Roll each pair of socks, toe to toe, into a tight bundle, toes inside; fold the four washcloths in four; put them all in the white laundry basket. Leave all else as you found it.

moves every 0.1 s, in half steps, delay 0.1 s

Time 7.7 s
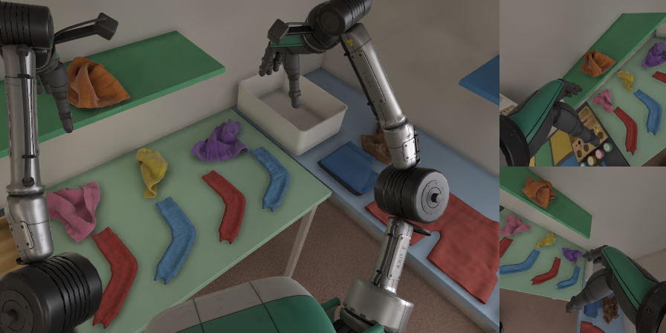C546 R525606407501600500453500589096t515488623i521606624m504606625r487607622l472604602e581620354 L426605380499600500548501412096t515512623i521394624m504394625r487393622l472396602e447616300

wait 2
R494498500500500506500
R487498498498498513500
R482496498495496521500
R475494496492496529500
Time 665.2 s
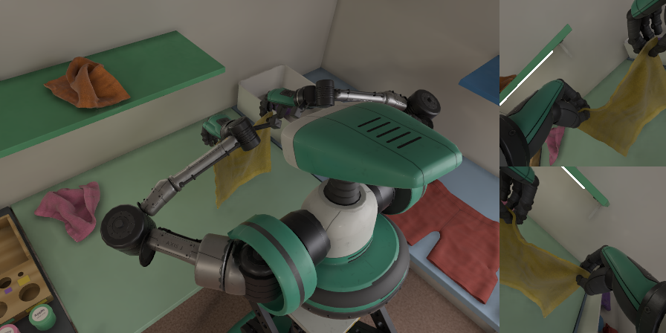C546 R530683477478596517424472559001t517542622i521558625m504557625r488554622l472556609e642663473 L495682447487596524545527415000t515462625i521450626m504451626r487453622l472451609e451673363

L500500500
R500500500
hold
hold
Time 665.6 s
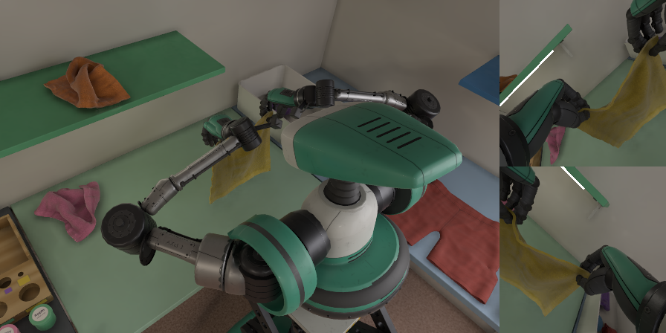C546 R531682477478596517424472559001t517542622i521558625m504557625r488554622l472556609e642663473 L495683447486596524545528415000t515462625i521450626m504451626r487453622l472451609e451673363

hold
hold
hold
hold
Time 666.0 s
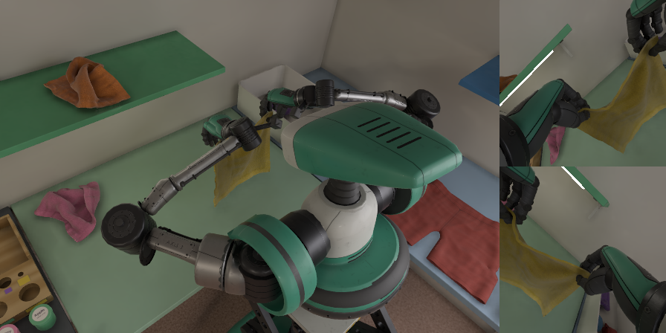C546 R531682477478596517424472559001t517542622i521558625m504557625r488554622l472556609e642663473 L495683447486596524545527415000t515462625i521450626m504451626r487453622l472451609e451673363

hold
hold
hold
hold
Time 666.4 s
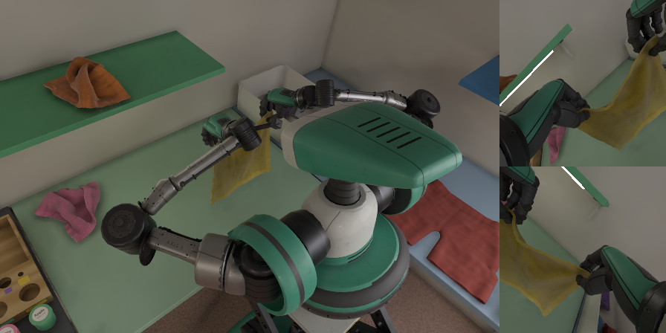C546 R531682477478596517424472559001t517542622i521558625m504557625r488554622l472556609e642663473 L495683447486596524545527415000t515462625i521450626m504451626r487453622l472451609e451673363

hold
hold
hold
hold
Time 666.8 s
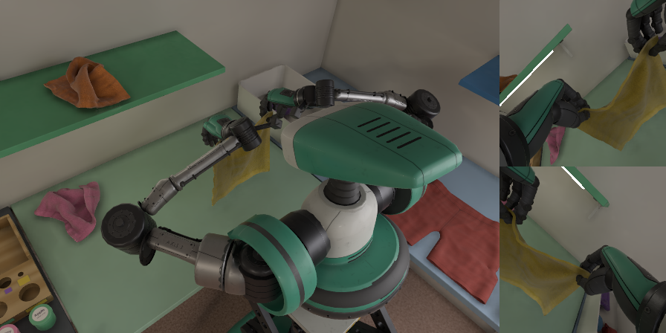C546 R531682477478596517424472559001t517542622i521558625m504557625r488554622l472556609e642663473 L495683447486596524545527415000t515462625i521450626m504451626r487453622l472451609e451673363

hold
hold
hold
hold
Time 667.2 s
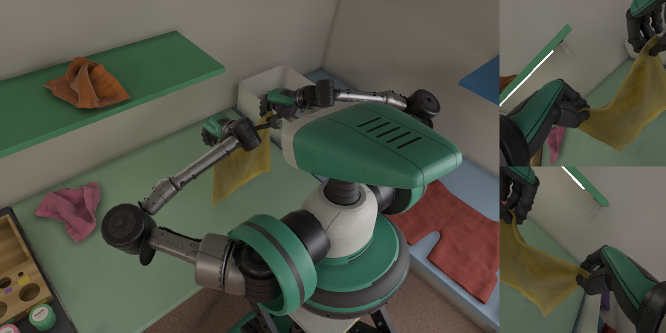C546 R531682477478596517424472559001t517542622i521558625m504557625r488554622l472556609e642663473 L495683447486596524545527415000t515462625i521450626m504451626r487453622l472451609e451673363

hold
hold
hold
hold
